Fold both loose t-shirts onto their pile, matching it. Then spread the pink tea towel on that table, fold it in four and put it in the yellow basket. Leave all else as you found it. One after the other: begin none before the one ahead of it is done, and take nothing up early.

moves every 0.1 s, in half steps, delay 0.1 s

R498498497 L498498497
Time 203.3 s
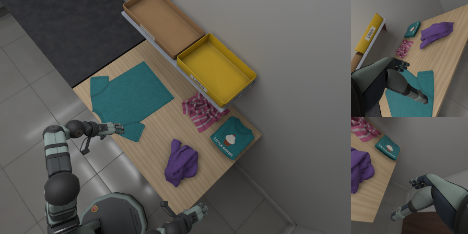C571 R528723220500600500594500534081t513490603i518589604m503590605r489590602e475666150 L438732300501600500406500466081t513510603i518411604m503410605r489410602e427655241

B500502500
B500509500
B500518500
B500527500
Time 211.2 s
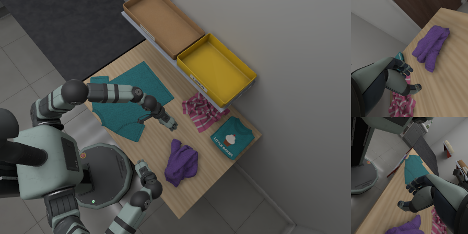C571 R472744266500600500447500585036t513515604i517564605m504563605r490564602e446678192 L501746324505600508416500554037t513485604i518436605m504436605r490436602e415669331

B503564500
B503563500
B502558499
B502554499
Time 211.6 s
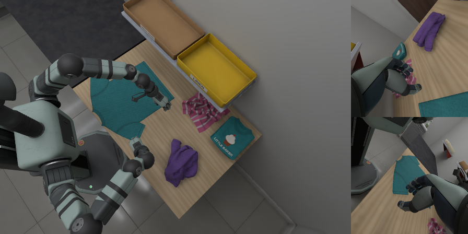C571 R464744292500600500447500585036t513515604i517564605m504563605r490564602e438678218 L493746350505600508416500555037t513485604i518436605m504436605r490436602e407670356

B502545500
B502534500
B501523500
B501511500
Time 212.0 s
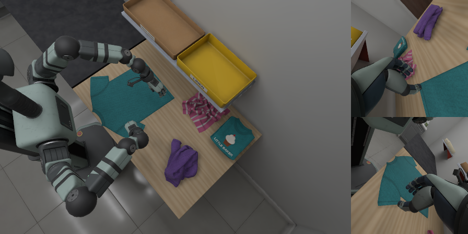C571 R459744308500600500447500585036t513515604i517564605m504563605r490564602e433678233 L488746366505600507416500555037t513485604i518436605m504436605r490436602e403670372

hold
hold
hold
hold
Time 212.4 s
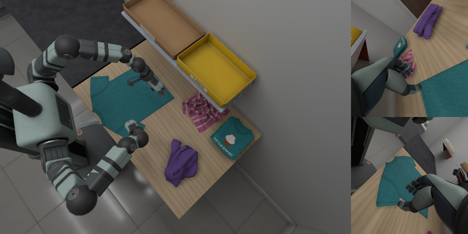C571 R460744306500600500447499585036t513515604i517564605m504563605r490564602e433678233 L488746365505600508416500555037t513485604i518436605m504436605r490436602e403670372

hold
R497510505 L506510508
R495526504 L517522509497502500500
R495542504501500502500 L528536513497504500500
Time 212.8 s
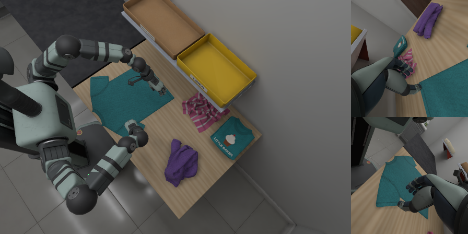C571 R459748308500600500447500585036t513515604i517564605m504563605r490564602e434679234 L491749367505600507417500555037t513485604i518436605m504436605r490436602e405672374

R495552507 L535548518496504501500
R493564508503500500500 L537558521494506499500
R492570506 L536564523494506499500
R494572505501498502500 L533568522494506499500
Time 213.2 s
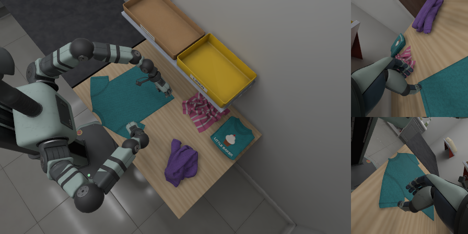C571 R459760309499600501447498585036t513515604i517564605m504563605r490564602e439683235 L499761370505600504419502559037t513485604i518436605m504436605r490436602e414685380

R492574503501498502500 L528570519494506499500
R497570502 L519566518496504498500
R496560501502500499500 L514558514
R496546501 L507546509499500498500
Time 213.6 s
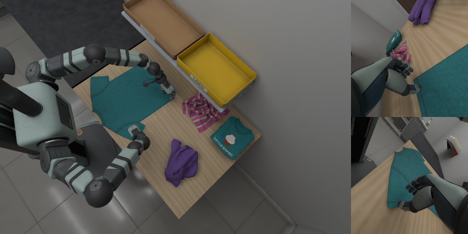C571 R458776309498600502447497584036t513515604i517564605m504563605r490564602e444689238 L504776374505600501421503561037t513485604i518436605m504436605r490436602e419701386

R497532500 L502534506
R497518500 L498518504
L497504502
hold
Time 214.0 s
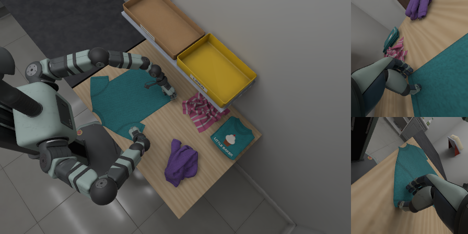C571 R458780309498600502447497584036t513515604i517564605m504563605r490564602e446692239 L505780375505600500421504561037t513485604i518436605m504436605r490436602e420706387

hold
hold
hold
R500498500e503508498
R499496498 L494496499
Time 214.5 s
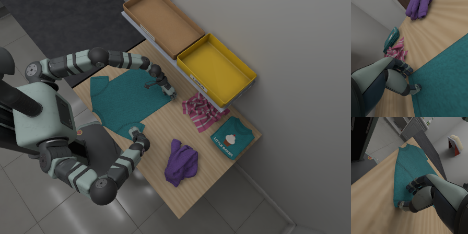C571 R458780309499600503447497584036t513515604i517564605m504563605r490564602e446692239 L505780375505600500421504561037t513485604i518436605m504436605r490436602e420706387

hold
hold
hold
hold
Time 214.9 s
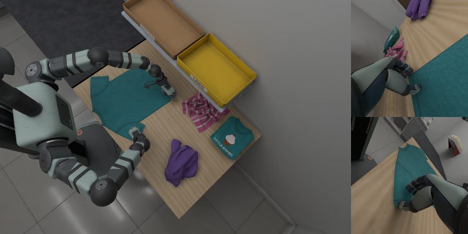C571 R458780309498600502447497584036t513515604i517564605m504563605r490564602e446692238 L505780375505600501421504561037t513485604i518436605m504436605r490436602e420705386

R498500501 L496500501
R498502501 L497502500
R497504502 L497504500
R497504502 L496504501
R497504500 L497504502
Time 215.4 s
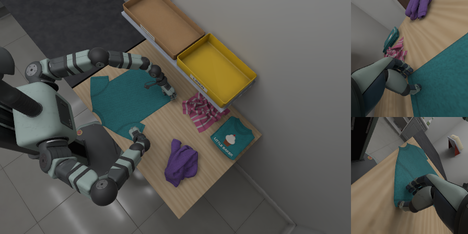C571 R458781309498600502447497584036t513515604i517564605m504563605r490564602e446693239 L505781375505600501421504561037t513485604i518436605m504436605r490436602e420706386

R497504500 L497504502
R498504501 L497504500
R498504501 L497504500
R498504501 L497506500
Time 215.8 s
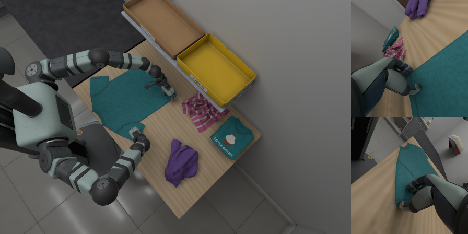C571 R458782309499600503447497584036t513515604i517564605m504563605r490564602e447693239 L505782375505600501421504561037t513486604i518436605m504436605r490436602e420707387

R497504500 L496506501t499499500
R497504500
R498504501
R498504501
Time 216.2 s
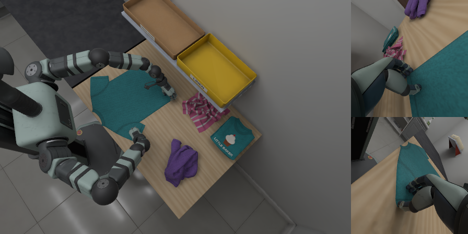C571 R458783309499600503447497584036t513515604i517564605m504563605r490564602e447694239 L505782375505600501421504561037t513485604i518436605m504436605r490436602e420707387

R498506501
Rm500501500
hold
Lt500499501
Rt499500500
hold
Rm499501500
hold
R497504502i500499500r500497500 Lt500498499r500503500
Rt500508499i500495499m500498500r500494500 L495506504t500492499i500503500m500501500r500505500
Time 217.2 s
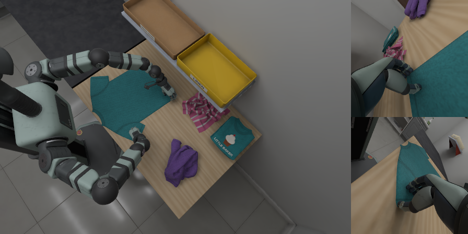C571 R458783309499600502447497585036t513515604i517564605m503564605r490563602e447694240 L505782375505600501421504561036t513485605i518436605m504436605r490437602e420707387

R495504504t501518497i500490498m501495499 Lt501483496i499508499m500504499
R494504505t503528492i500484496m501492498 L492506503t502474492i499514497m500507498
R494502505t503526491i500485496m500491498r500497500 L492504503t503472490i499516496m500509498r500503500
R495500504t502517493i500488497m500492499r500495500 L492500503i500512496m500508498r500504500
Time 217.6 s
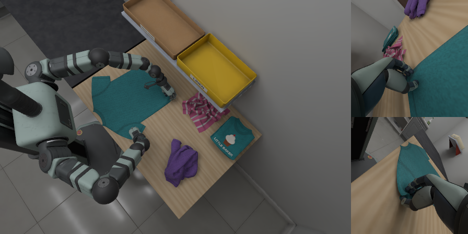C571 R458784310499600502447497585006t514536600i517551603m504557603r490558602e447694240 L504783375505600501421504561009t514465600i517447603m504441604r490441602e420707387

R495500504i499490497m500493499r500494500 L492500503i500509498m500507499r500505500
R494502505t501509496i499490497r500495500 L492502503t501491497m500505500r500505500
R494502505t501511495i499488496m500495499r500495500 L492504503t501490496i500511497m500505500r500504500
R497502505t501510496i500489497 L494504505i500512496m500505499r500504500
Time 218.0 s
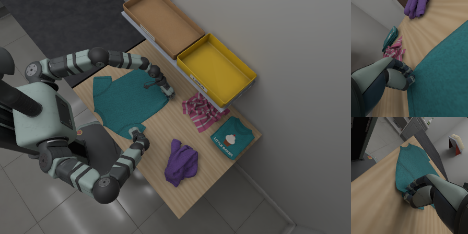C571 R457784311499600503447497584000t514539599i517551603m503551603r490552602e448694240 L503783376506600500421504561000t515460599i517448604m504448603r490447602e420706387

R497504505t502514494i500486496m500495499r500497500 L494506505t501487493i500514495m500506498r500504500
R497504505m500495499r500498500 L491506505t501488494
R494504505t502516492i500486494m500494498r500498500 L491506505t501486493i499515495m500506498
R494504505t502518491i500485494m501494498r500497500 L491506505m500506498
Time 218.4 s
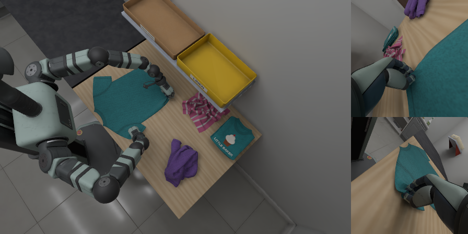C571 R457783311499600503447497584000t514538600i518549604m503548603r490548602e448694241 L503783376506600500421505561000t515459600i518448604m503449604r490451602e420705388

R495504507i499484494m501494498 L492508506t501485492i499516494m500507498r500501500
L492508506r500502500
R495504504t501519490m500495498r500499500 Lt501484492i500517494
Ri499483493r500499500 L494506502t501484491
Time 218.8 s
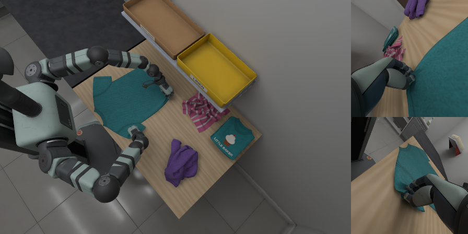C571 R456783312498600503446497584000t514538601i517549605m504546603r490546602e448694241 L502783377506600500421505561000t515459600i517448605m503451604r490453602e420705388

Rm500495498 Lm501507497
R498502501r500499500 Lt501483491i498518493r500501500
Ri502482493
R500504500m501495498
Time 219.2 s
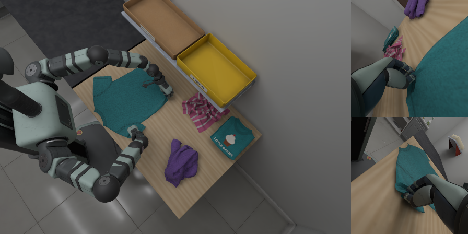C571 R456783312499600503447497584000t514538601i516550605m503546603r490544602e448694241 L502782377506600500421505561000t516459600i519448605m503451604r490454602e420704388

Rt502520490r500499500 Lm501507497r500501500
Rm501495498 L496508501t501483490
Rm500494498r500499500
Rt502520489r500498500
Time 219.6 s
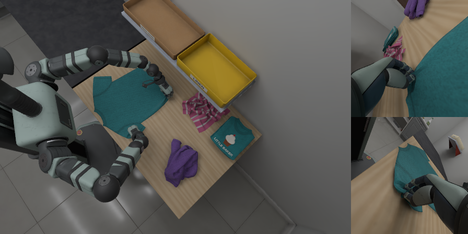C571 R456783313499600503447497584000t515539601i522548605m503545604r490543602e448694241 L502782377506600500421505561000t516459600i518448605m504451604r490455602e419704388

Ri494483493m500493497
hold
R496500501t502520489 L496506501
R495490504497500500500m501493497 L496502501500500500500
R493478508496500498500t502521489r500499500 L494496502499502498500
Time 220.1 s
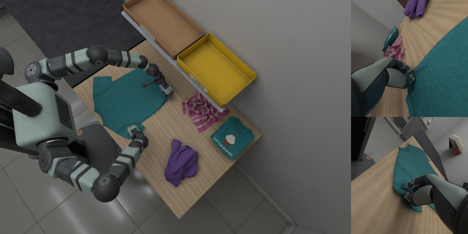C571 R456783313498600502447498585000t514540601i524545605m503545604r490542602e448693242 L502782377506600500421505561000t516459600i518448605m504451604r490455602e419704388

R492470512495500497500 L494492505498502497500
R488468514495498497500m500492496 L494486505498502497500i498519492
R485466517495498497500t502521488i492484493m500491496r500499500 L492484503498502497500
R484464518496500495500 L494484502498502497500
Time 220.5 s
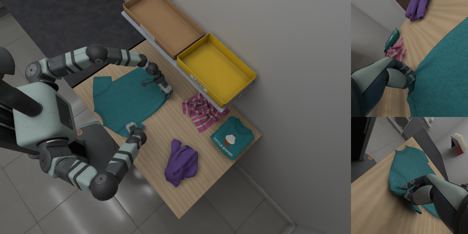C571 R454776316501600498446502584000t513541601i522546606m503546605r490541602e446688244 L501780378508600498422507562000t514458600i515448605m504452604r490455602e419702389

R483464521495500497500i494482492 L494484505496502495500
R479464525495498497500i498479490 L493484508496502495500
R477466529495498497500 L493484508495502497500
R475468533493498495500 L492484506495504497500
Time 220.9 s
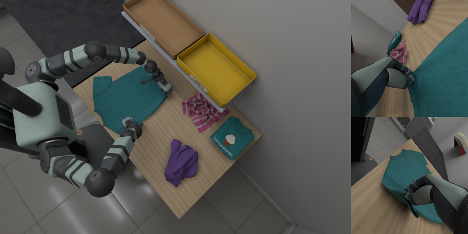C571 R450768321504600495445507584000t512541601i518549606m502546605r490540602e444682247 L500777379511599495423511563000t514459600i514448605m504452604r490455602e417700391

R473470534493498495500 L491486507496504495500
R471472538493500495500 L492488509496502495500
R470476539493500495500 L490488510496502495500
R468482540493498495500 L490490510496502495500
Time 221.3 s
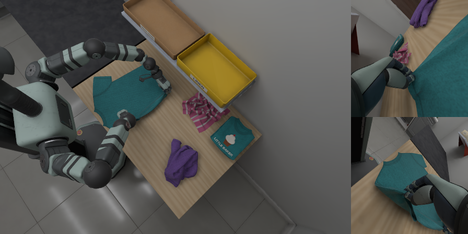C571 R444762329508599489445514582000t512541601i518549606m502546605r490540602e443676255 L499774381514599492425516565000t514459600i514448605m504452604r490455602e416699394

R468488543493498495500 L490492510496502495500
R466494545492498496500e502492554 L490494510496504495500
R467498542493498498500 L490496510496504495500
R467504542495500497500 L490500510495502497500
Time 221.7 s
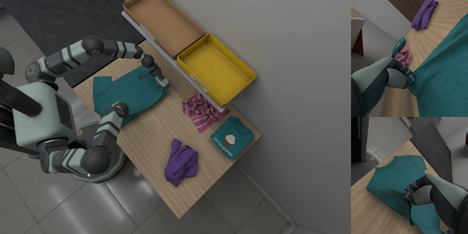C571 R438761338511598484444519581000t512541601i518549606m502546605r490540602e442674266 L497774383517598489427520566000t514459600i514448605m504452604r490455602e415699397

R468510540493500495500 L490502510496502495500
R470516539493498495500 L489502509496504495500
R471520538493498495500 L491504507496504495500
R473522534493498495500 L492506506496502495500
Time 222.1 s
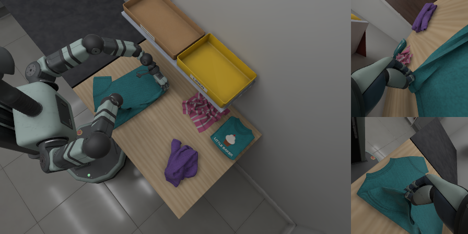C571 R431765347515596478445526579000t512541601i518549606m502546605r490540602e441673279 L496775385520597485430525567000t514459600i514448605m504452604r490455602e414700400

R475526530493498495500 L492508506496502495500
R476528527496500495500 L492508506496502495500
R479530525496500495500 L494508505496502495500
R483530521495498497500 L495508504496502495500
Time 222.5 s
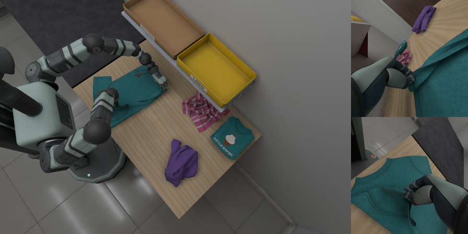C571 R427770353518595475445531578000t512541601i518549606m502546605r490540602e440675291 L495776387523596482432529567000t514459600i514448605m504452604r490455602e414702402

R485528517495498497500 L494510502498502497500
R487528513496500495500 L494508502498502497500
R487528510498500497500 L496508501498502497500
R489524509496498498500 L496508501498502497500
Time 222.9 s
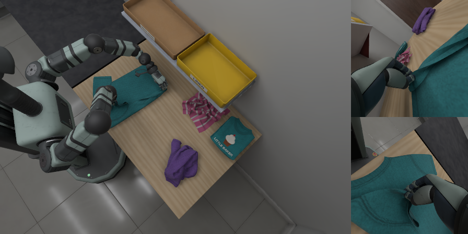C571 R424777357520594471445535576000t512541601i518549606m502546605r490540602e438678299 L494779387525595479434532567000t514459600i514448605m504452604r490455602e413705404

R492520506496498498500 L497506500498502497500
R495516504 L497502500
R497508500499500498500
hold
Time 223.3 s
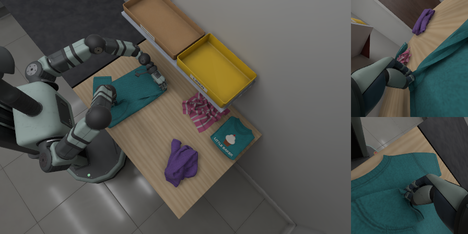C571 R424780358521593469445537575000t512541601i518549606m502546605r490540602e438680303 L494780388526594478434534568000t514459600i514448605m504452604r490455602e413707405

hold
R499498498
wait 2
R500498497 L501500494
L499500493
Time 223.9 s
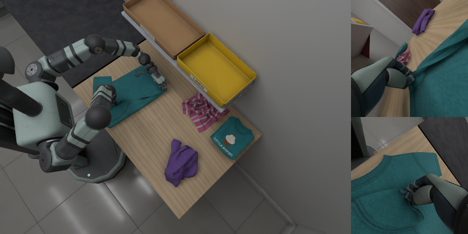C571 R424780358522593469445538575000t512541601i518549606m502546605r490540602e437680303 L494780388526594478434534568000t514459600i514448605m504452604r490455602e413707405

R499500496
hold
hold
hold
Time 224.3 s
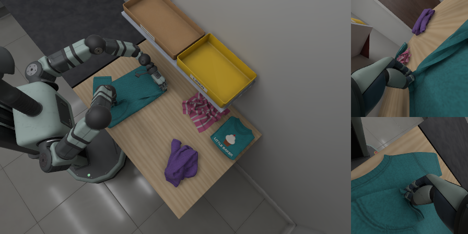C571 R424780357522593469445538575000t512541601i518549606m502546605r490540602e438680303 L494780387526594478434533568000t514459600i514448605m504452604r490455602e413707405

R497498502 L495498504
R494498505 L492498509
R492500506 L490498510
R492500506 L492498509
R492498506 L492498509
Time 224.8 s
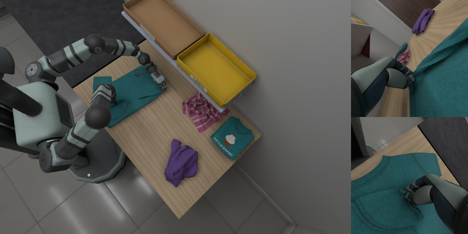C571 R423780359522593469445538575000t512541601i518549606m502546605r490540602e437680305 L493780390526594478434534568000t514459600i514448605m504452604r490455602e413707406

R492498506 L492498509
L494498505
hold
hold
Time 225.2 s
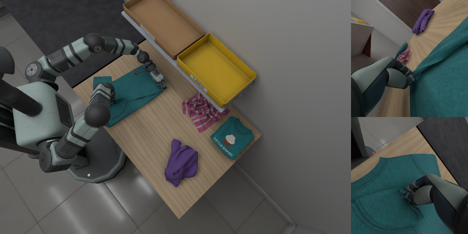C571 R422780360522593469445538575000t512541601i518549606m502546605r490540602e436680306 L492780391526594478434534568000t514459600i514448605m504452604r490455602e412707407

hold
R499500498
Lt502484491i503518493
Rt503514493i499483493m501493497r500501500 Lt502486493i503517494m500505498
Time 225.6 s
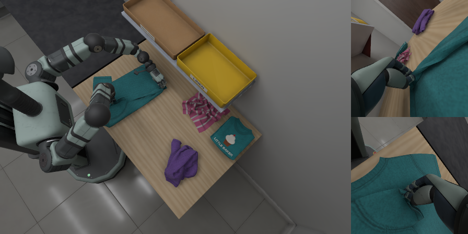C571 R422780360522593469445538575000t512541601i518549606m502546605r490540602e436680306 L492780391526594478434534568000t515459600i515448605m504452604r490455602e412707407

R499498498t502501500i499492497m501497499r499505500 Lt501487493i502516494
Rt500490503i498500499m501502500r500508500 L497496500t499492496i500513495m500503499r500499500
R497496500i497499499m501501500r500506500 L496496501t497504501i499506498m500498501r499496500
R496496501t500486503i498501499m501504499r500506500 L494496502t496513504i499500500m500494502r500493500
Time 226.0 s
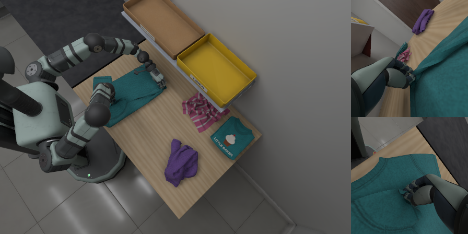C571 R422780360522593469445538575002t512533604i518548606m503548606r490547602e436680306 L492780392526594478434534568000t516461601i518449605m503453604r490452602e412707407

R495496504t500493501i499500499m500502499r500502500 L494496502t496513504i500501500m500496502r500495500
R494496505t500495501i500504500m500504500r500504500 L494496505t497515503i500496500m500493501r500494500
R492496506t500499500i500502500m500501500r500502500 L494496505t499505501i500499500m500499500r500499500
R491496507t500497499i500505500m500504500r500505500 L491496507t500504500i500496500m500497500r500497500
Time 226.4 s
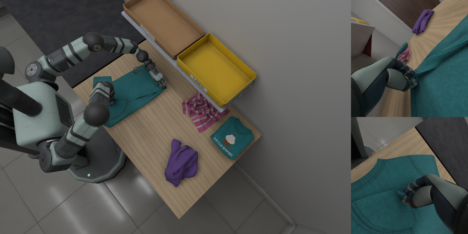C571 R421779362522593469445538575011t512527605i518551605m504551605r490551602e435680307 L491779393526594478434533568016t512475605i518447605m503447605r490447602e411706408

R489496512t500500499i500501500m500501500r500501500 L487494510t500500499i500499500m500500499r500499500
R486496514t500497500i500504500m500504500r500504500e499510511 L486494514t500503500i500496500m500496500r500496500
R484494518i500502500m500502500r500502500 L484494518t500501500i500499500m500499500r500499500
R483490521t500495500i500505500m500505500r500505500 L482494519t500504500i500496500m500496500r500496500
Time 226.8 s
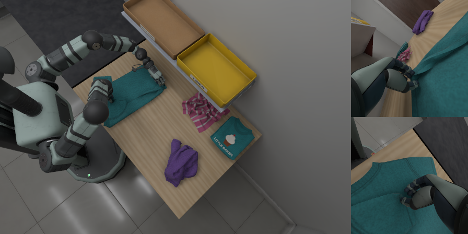C571 R418779365522593469445538575017t512525604i518554605m504554605r490555602e434681309 L488779396526594478434534568020t512477605i518444605m503445605r490444602e410705410

R482484522t500498500i500502500m500502500r500502500 L483486521t500501500i500499500m500499500r500499500
R479472525t500496500i500504500m500504500r500504500 L483472521t500504500i500496500m500496500r500496500
R477458529t500493500i500506500m500506500r500506500 L481462521t500507500i500494500m500493500r500493500
R479454525505502503500i500507500m500507500r500507500 L476460521504498505500i500494500
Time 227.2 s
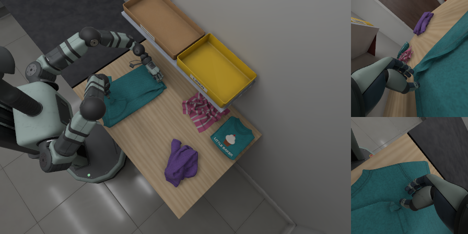C571 R413771372522593470445537575030t512518604i518560605m503561605r489561602e430679312 L484773402526594479434533567031t512482605i518439605m503439605r490438602e407701413

R482456519513506507500 L475462523510496510500
R485458517516506510500i500502500m500502500r500502500 L472464520513496513500r500499500
R487458513516506510500 L468464518513496513500
R489462512515506509500 L465468517512498511500
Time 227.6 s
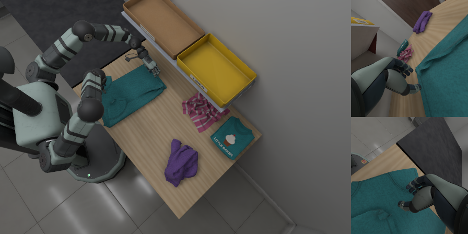C571 R410764376515596478446526580035t512516604i518564605m503564605r489564602e431677308 L478766407519597486430523567036t512485605i518437605m503436605r490436602e403690410

R490466510513504507500 L467472516510498510500
R492472506509504505500 L473478514507498509500
R497480502505504503500 L479484509505498506500
R497490500504502502500 L488490502
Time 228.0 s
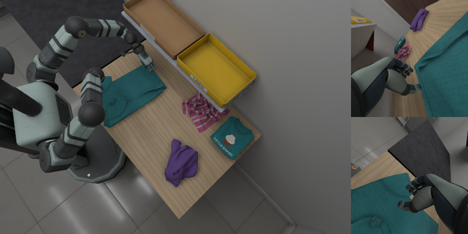C571 R409758378510598485448518583035t512516604i518564605m503564605r489564602e433676304 L472762410513599492428515567036t512485605i518437605m503436605r490436602e400683408

R499496498 L496494498503500500500
hold
hold
hold
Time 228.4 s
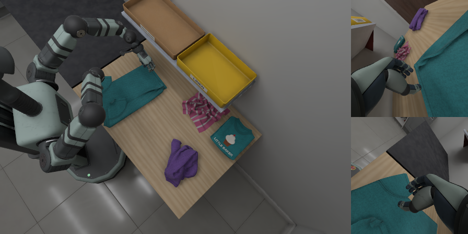C571 R409758378510599486448517584035t512516604i518564605m503564605r489564602e433676304 L472761411513599493427514567036t512485605i518437605m503436605r490436602e400682408

hold
R498498497
hold
R498500497
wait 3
B500498503
B500494511
R499498496 B501489524
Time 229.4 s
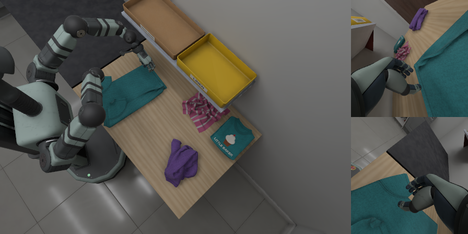C571 R408758378510598486447517583035t512516604i518564605m503564605r489564602e434676304 L471761411513599493427514566036t512485605i518437605m503436605r490436602e399682407

B502483537
B502478548
B503474557
B503470565
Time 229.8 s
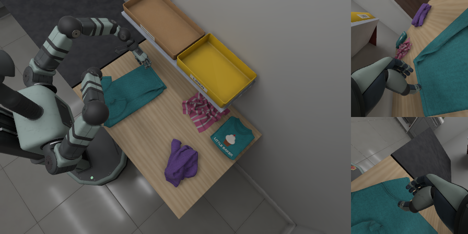C571 R403758377512598487436517575035t512516604i518564605m503564605r489564602e439676307 L461761419513599495418514556036t512485605i518437605m503436605r490436602e390682405

B504468570
B504466574
B505465578
B504465576
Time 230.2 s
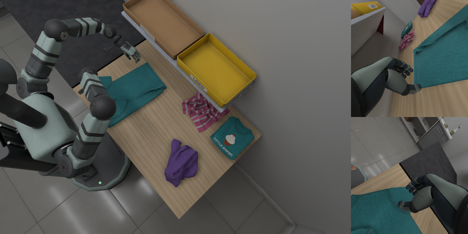C571 R395758374514598490421517559035t512516604i518564605m503564605r489564602e445676314 L442761428514599498408514536036t512485605i518437605m503436605r490436602e376682399

B504467573
B504470566
B504473560
L499500498 B503476551
